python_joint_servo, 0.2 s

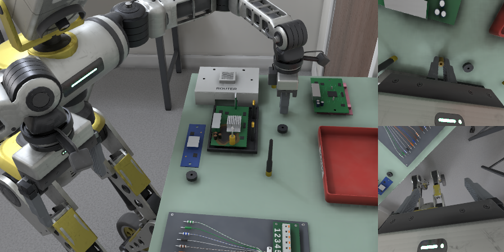R joints 130 60 -95 124 -56 103 -113, 301 -221 213, 0 0 -100, 0 -100 0, 110. L joints 82 72 -82 105 -92 91 -122, 412 363 23, 0 0 -100, 44 -90 0, 13. Torso joints 285. Base. Camera 733 -459 725, -46 60 -66, 82 56 -7
right.servo_j([2.276, 1.050, -1.660, 2.165, -0.979, 1.800, -1.972])
right.gripper.move(0.110)
left.servo_j([1.438, 1.263, -1.436, 1.834, -1.612, 1.590, -2.122])
left.gripper.move(0.013)
torso.move(0.285)
base.move(0.000, 0.000, 0.000)

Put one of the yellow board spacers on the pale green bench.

left.servo_j([1.432, 1.263, -1.438, 1.835, -1.616, 1.582, -2.122])
left.gripper.move(0.008)
